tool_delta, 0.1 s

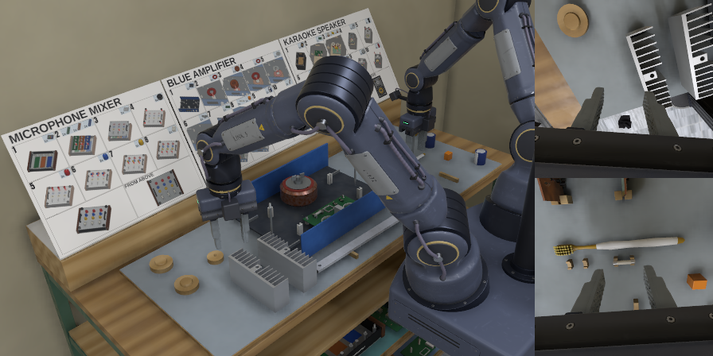R 375 817 1471, 0 100 0, 73 0 68, 46. L -119 718 958, 0 100 0, 96 0 28, 46. Base. Camera 1730, -3 51 86, 100 6 0

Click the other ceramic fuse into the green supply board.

R500500518500500501500 L500500500 B500500500
